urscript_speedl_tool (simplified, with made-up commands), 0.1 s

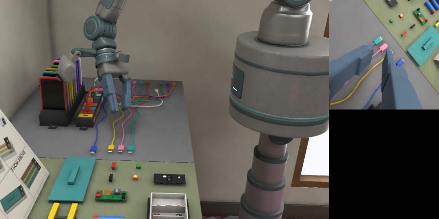R -121 436 979, 25 79 -56, -82 -14 -56, 22. Base. Camera 539, 2 40 91, 100 -4 0

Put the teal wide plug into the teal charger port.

speedl(in_tool([0.038, -0.026, 0.091, -0.69, 0.36, 1.00]), a=5)
rq_move(194)
set_base([0.000, 0.000, 0.00])
